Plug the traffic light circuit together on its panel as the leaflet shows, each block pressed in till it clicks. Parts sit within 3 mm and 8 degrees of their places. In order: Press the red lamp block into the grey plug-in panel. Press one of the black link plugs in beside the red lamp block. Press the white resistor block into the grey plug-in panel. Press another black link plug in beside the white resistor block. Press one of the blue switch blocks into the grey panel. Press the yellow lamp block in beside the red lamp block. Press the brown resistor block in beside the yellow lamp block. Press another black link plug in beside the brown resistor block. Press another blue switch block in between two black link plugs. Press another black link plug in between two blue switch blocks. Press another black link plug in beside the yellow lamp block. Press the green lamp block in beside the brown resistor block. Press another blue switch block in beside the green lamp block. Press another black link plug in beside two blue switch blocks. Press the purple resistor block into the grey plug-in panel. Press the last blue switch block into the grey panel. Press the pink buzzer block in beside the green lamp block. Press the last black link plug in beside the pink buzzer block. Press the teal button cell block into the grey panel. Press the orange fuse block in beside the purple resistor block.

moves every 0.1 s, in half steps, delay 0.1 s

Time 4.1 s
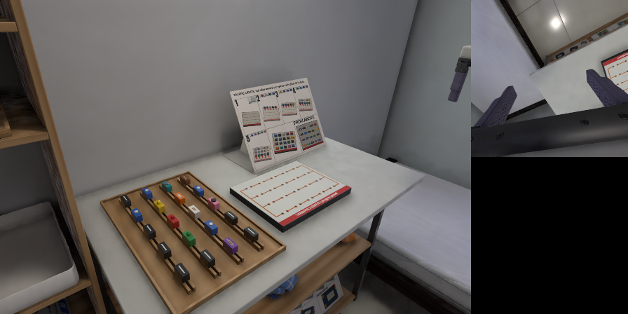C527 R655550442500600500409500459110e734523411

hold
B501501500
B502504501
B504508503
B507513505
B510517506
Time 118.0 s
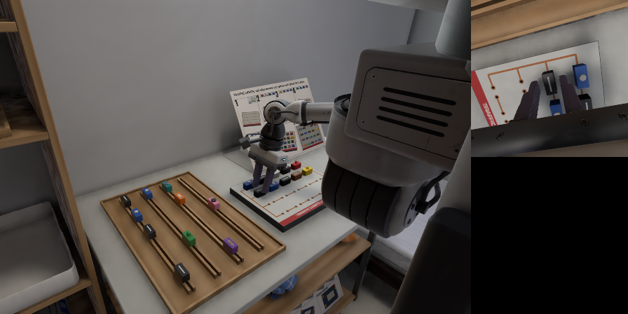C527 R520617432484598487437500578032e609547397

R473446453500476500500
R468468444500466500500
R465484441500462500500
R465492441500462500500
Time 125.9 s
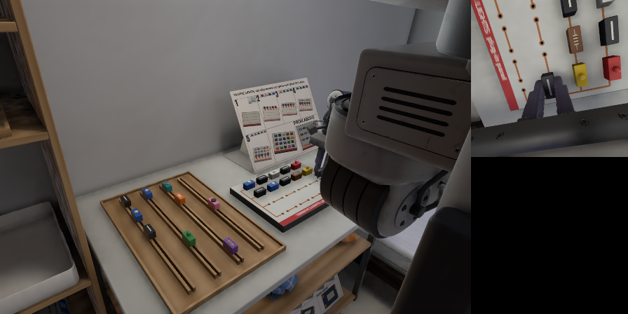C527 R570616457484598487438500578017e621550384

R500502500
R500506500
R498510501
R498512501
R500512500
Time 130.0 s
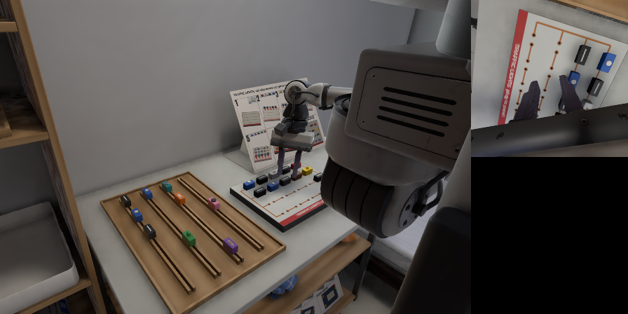C527 R537605431494598482406500534032e616544390

R429500445498462501500
R430500447500462500500
R431502446500462500500
R431504446500462500500
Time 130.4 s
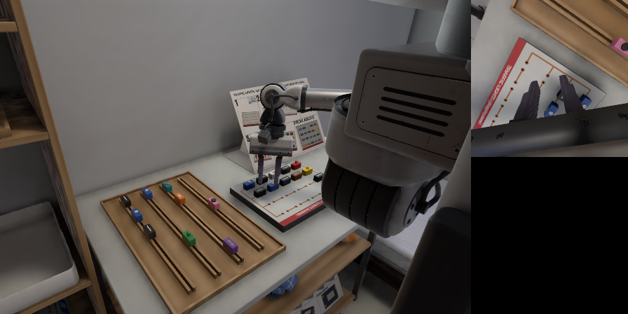C527 R523605420499598480400500507032e608544398

R431506446498462501500
R430506447499462502500
R429508445501462502500
R431508446500464500500
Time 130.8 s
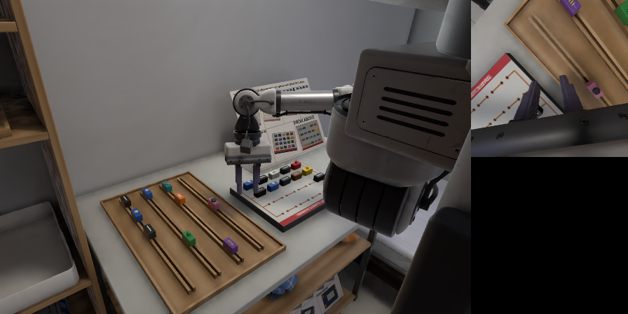C527 R508606408504598480402500479032e596544407

R431510446500464500500
R431510446500462500500
R429510445500462500500
R427512443498466501500
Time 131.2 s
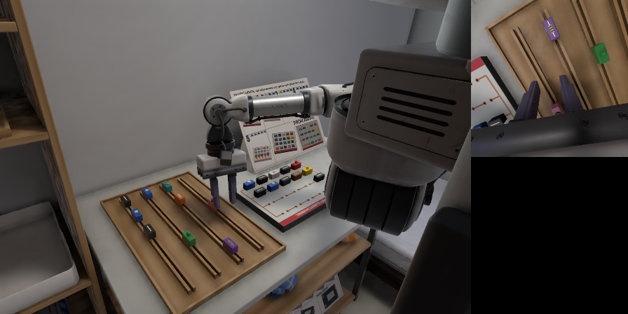C527 R494608397509598482411500454032e579545415

R422518440499472502500
R430526447501482502500
R450534462
R473530478500498500500
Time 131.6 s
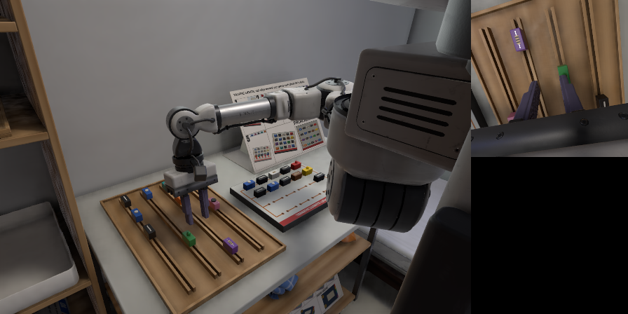C527 R479612386513598484422500437032e558548420

R490516492
hold
hold
R500514500
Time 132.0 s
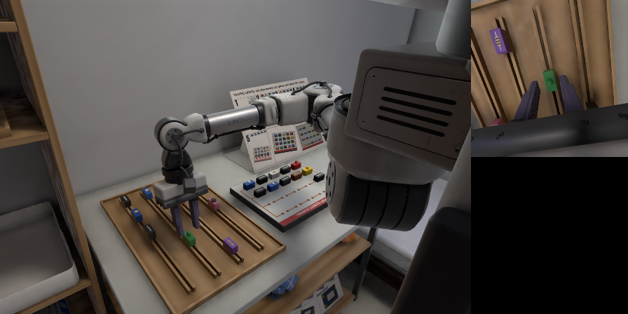C527 R475616383513598485423500437032e553550421

R500528500
R498532501
R500528500
R500518500
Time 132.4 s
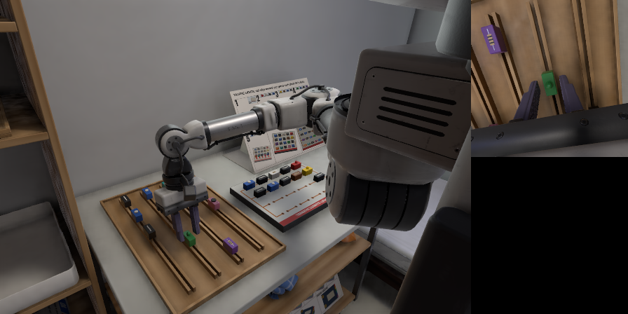C527 R475621383513598484423500437032e553552421

R500510500
R500504500
hold
hold
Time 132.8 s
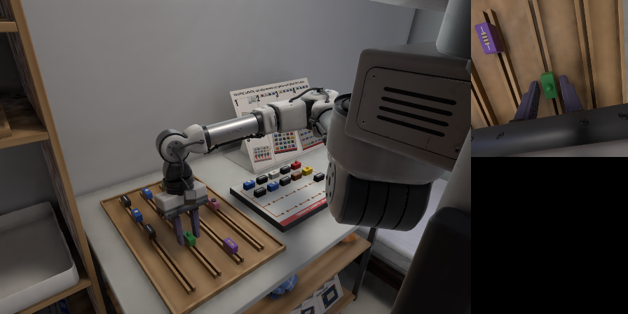C527 R475623383513598485423500437032e553553421

R500500500500500500468
hold
hold
hold
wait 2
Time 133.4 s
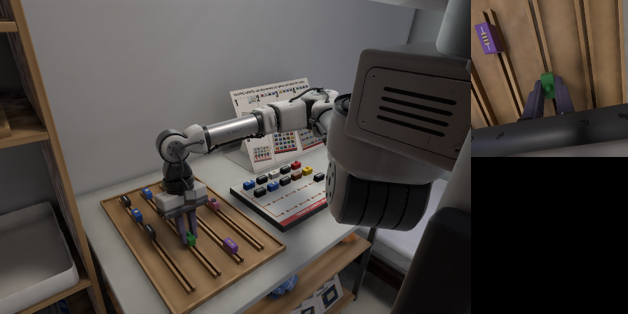C527 R475623383513598485423500437017e553553421

R500488500
R500466500
R508442506500502500500
R519424516500506500500
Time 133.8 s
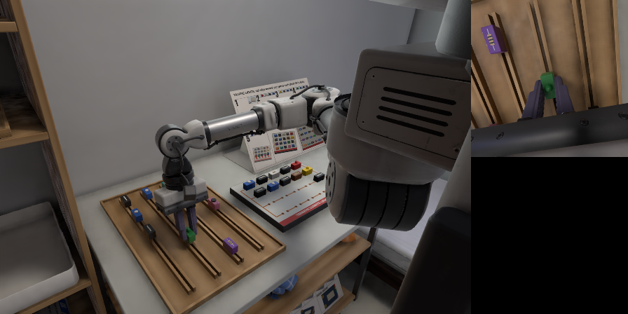C527 R475620383513598484423500437017e553552421

R535428528500516500500
R552448538500528500500
R563470547500534500500
R568484552498538499500
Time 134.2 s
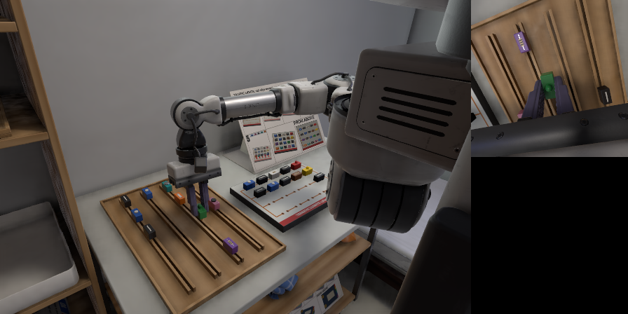C527 R484606389510598483414500448017e564544420

R568488552499538498500
R568490552500538500500
R568490552500538500500
R569492554500540500500
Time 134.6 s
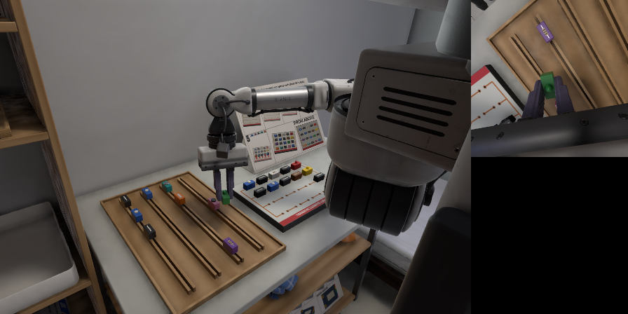C527 R498603400505598481404499473017e583543414

R569494554499540498500
R568494552499538498500
R568494552500538500500
R569496554502538499500
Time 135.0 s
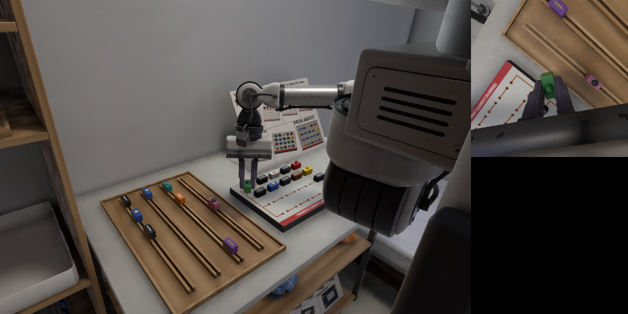C527 R510602409500598479400500497017e599542405

R569498554500538500500
R568500552499538498500
R568500552499538498500
R569502554502538499500
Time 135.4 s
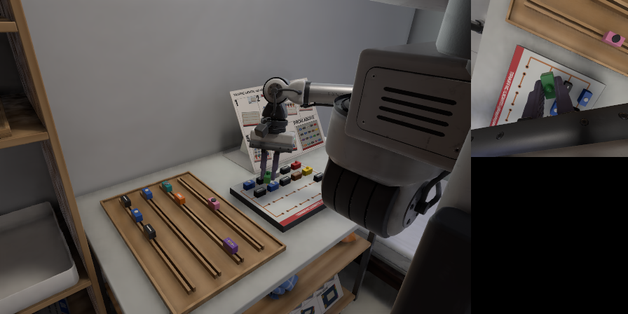C527 R526602422494598480404500528017e610542395

R569504554500538500500
R569506554500538500500
R569506554499540498500
R569506554501540498500
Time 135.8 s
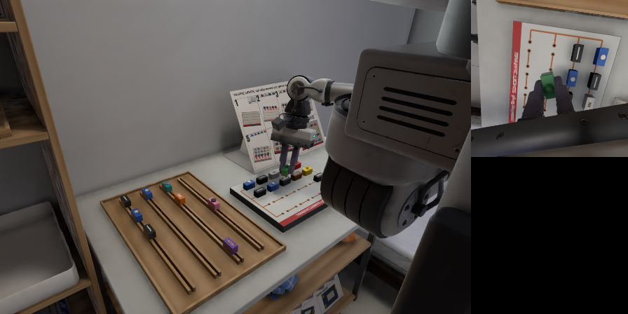C527 R538602431490598482413500550017e617542388

R569508554500538500500
R571514555500536500500
R563530549500530500500
R550552538502520499500
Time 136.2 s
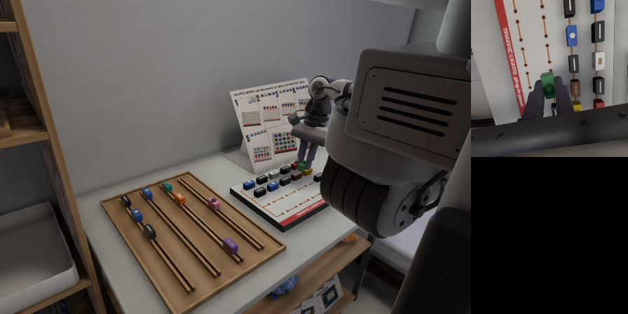C527 R554605444485598486433500574017e621543383

R531560523502510499500
R513552511
R503534503
hold
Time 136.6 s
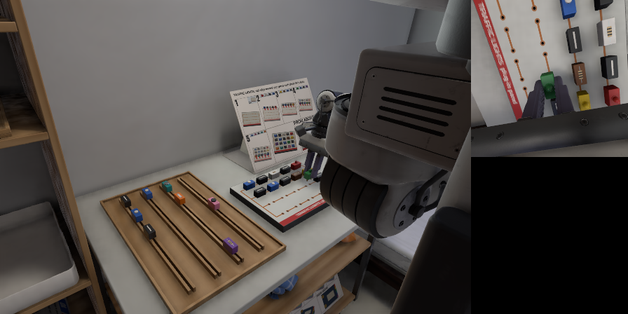C527 R560614448484598487438500578017e622549382

hold
hold
hold
R500502500
R500508500
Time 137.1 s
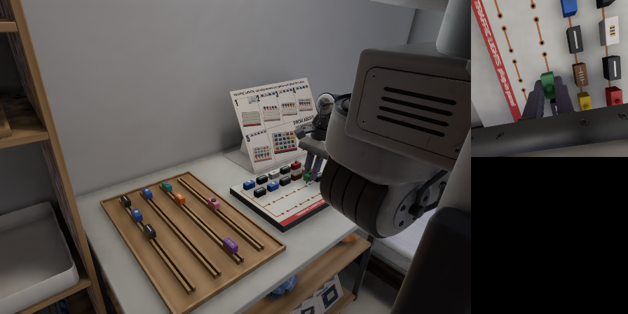C527 R560616448484598488438500578017e622550382

R500512500
R500512500
R500512500
R500512500
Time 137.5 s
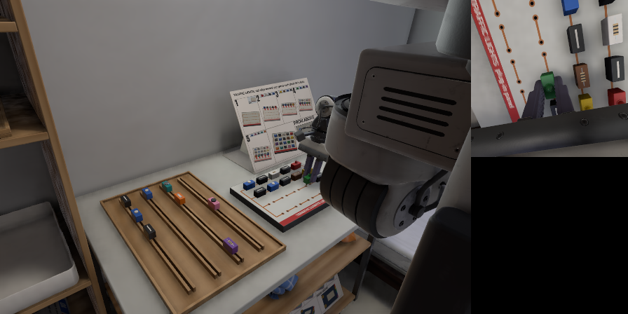C527 R560619448484598488438500578017e622551382

R500512500
R500512500
R500512500
R500512500
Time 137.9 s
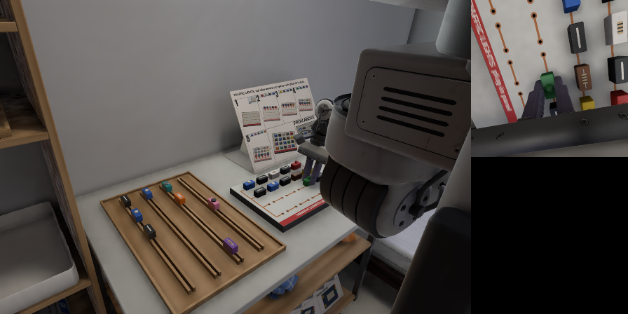C527 R560621448484598488438500578017e622552382

R500510500
R500508500
hold
hold
R500502500
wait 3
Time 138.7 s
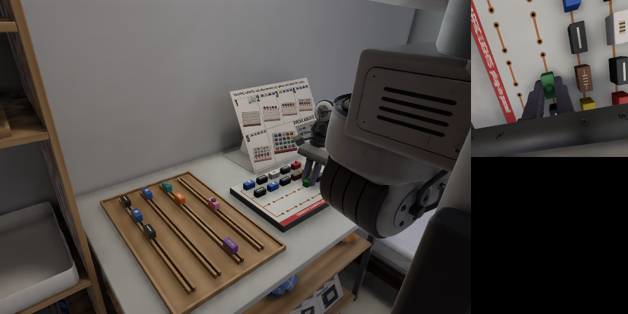C527 R560622448484598488438500578017e622552383

R500500500
hold
hold
hold
R500500500500500500515
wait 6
R500484500
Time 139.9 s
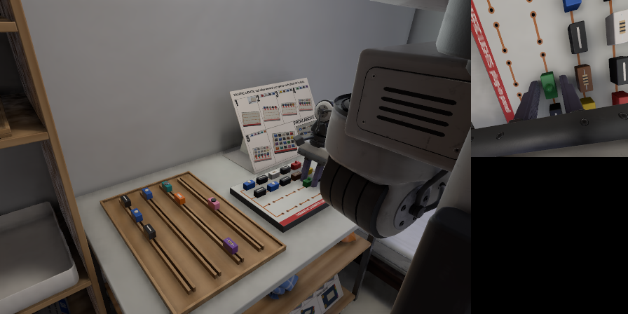C527 R560622448484598488438500578032e622552383

R498464501
R485444498500498500500
R467436494500494500500
R442446491500484500500
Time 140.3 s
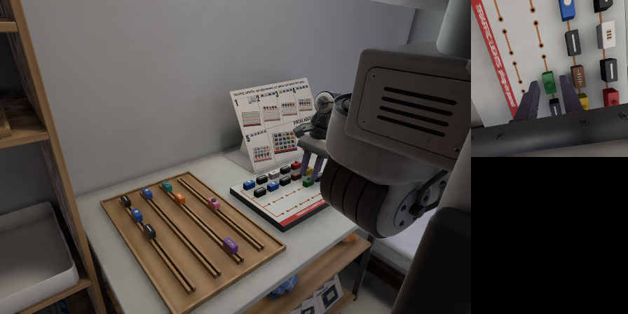C527 R558614448484598488437500578032e621549383

R420466487500474500500
R409484485500466500500
R407492484500464500500
R408494483498462501500
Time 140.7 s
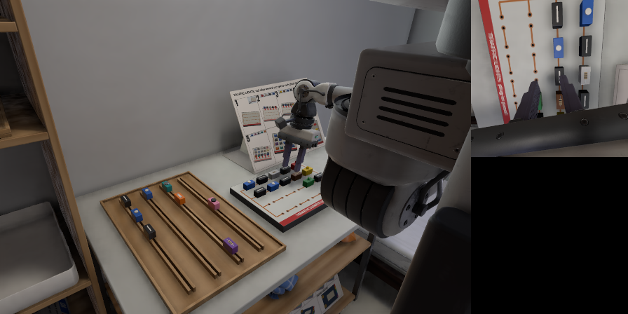C527 R541607445487598485423500564032e616545390

R409494485498462501500
R409496485500462500500
R409498485500462500500
R409498485500462500500
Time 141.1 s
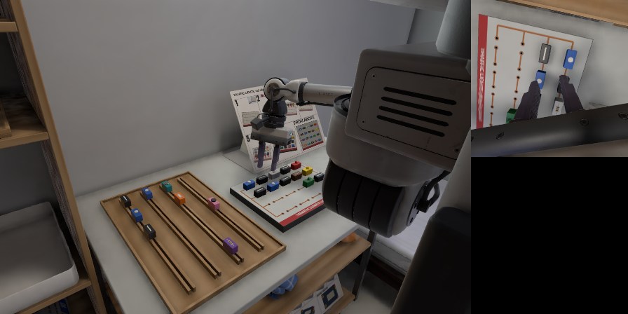C527 R523606442492598482409500541032e604545401

R409498485500462500500
R409498485500462500500
R409500485501462502500
R409502485501462502500
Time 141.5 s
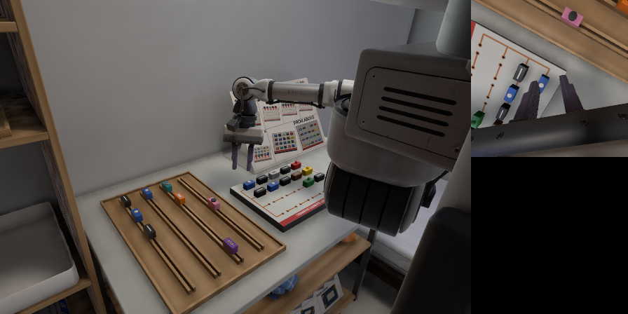C527 R504606439497598480401500515032e589545411

R409504485500462500500
R409504485500462500500
R409504485500462500500
R411506487500462500500
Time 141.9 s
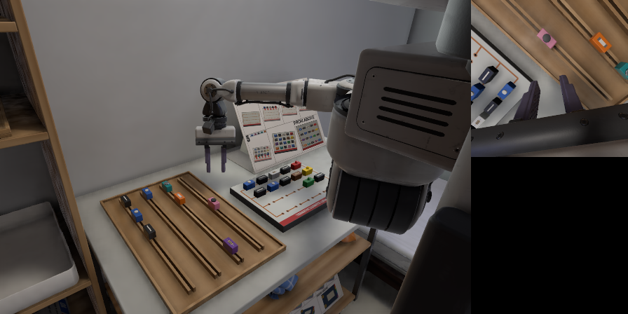C527 R485606436503598480401500487032e572546418

R409508487502462499500
R409510487502462501500
R409508485501464502500
R409508485500464500500
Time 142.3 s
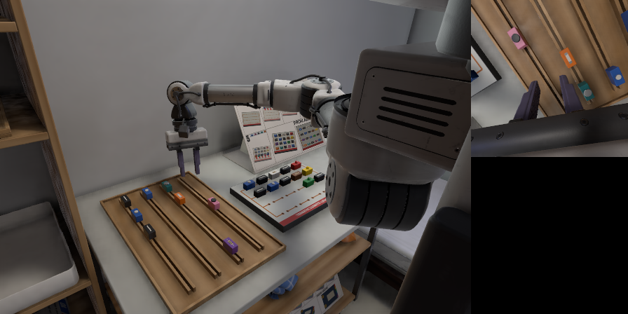C527 R466608434508598482408500461032e552547421

R407510486500462500500
R403514487501468502500
R401520486501476502500
R418528487502486499500
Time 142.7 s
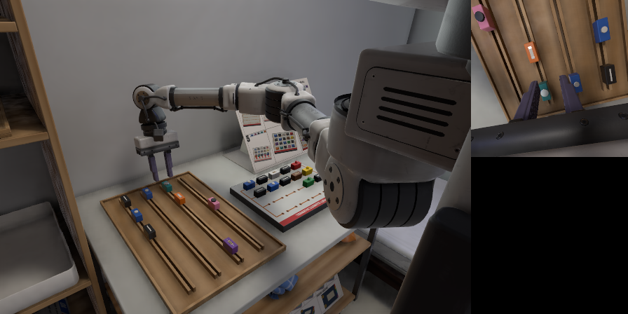C527 R447610431512598483420499440032e531548420

R446534492
R477528498
hold
hold
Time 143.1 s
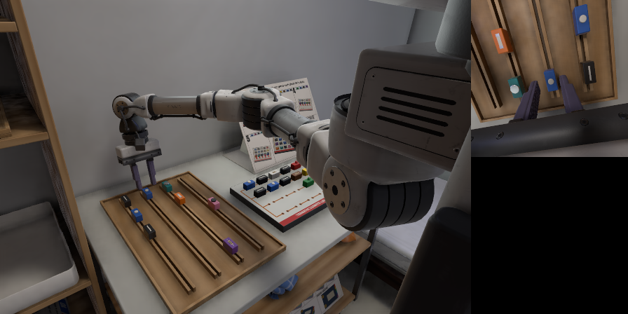C527 R437616429513598484423500437032e517551416

hold
R500514500
R499528498
R499532498
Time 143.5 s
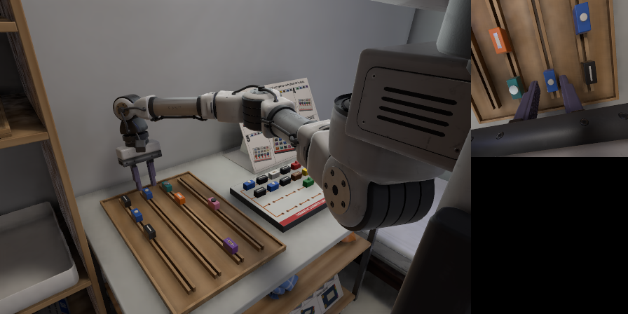C527 R437617429513598485422500437032e517552416

R500526500
R500518500
R500510500
R500504500
